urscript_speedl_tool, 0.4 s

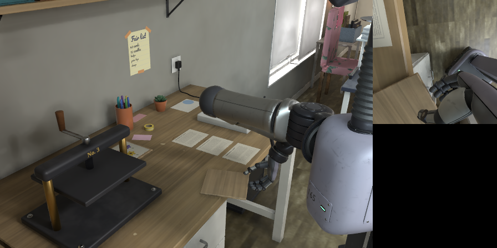R 209 683 1005, -91 42 0, 42 91 -3, 35, tips 12 15 105, 18 63 105, 3 63 105, -10 64 102. Camera 1564, 0 43 90, 100 1 0

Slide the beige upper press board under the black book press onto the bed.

speedl(in_tool([-0.001, -0.003, 0.045, 0.25, 0.00, -0.03]), a=5)
rq_move(145)
set_thumb([0.000, 0.000, 0.000])
set_index([0.000, 0.000, 0.000])
set_middle([0.000, 0.000, 0.000])
set_ring([0.000, 0.000, 0.000])
